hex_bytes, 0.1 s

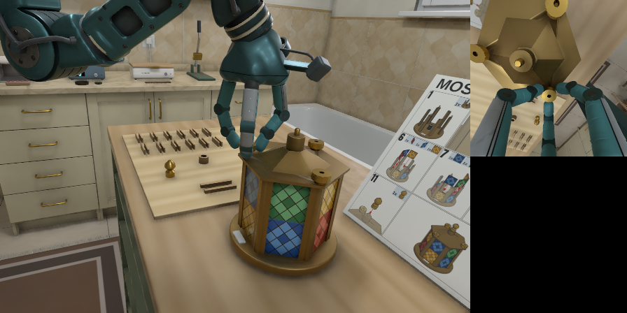R 30 163 439, 0 100 -1, -92 -1 -40, 26, tips 0 -19 152, 20 12 152, -19 11 151. Base. Camera 324, 3 39 92, 100 -7 0

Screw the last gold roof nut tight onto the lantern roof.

85F8387E38087FE77BD348008008007EC7F7805800800800800800800
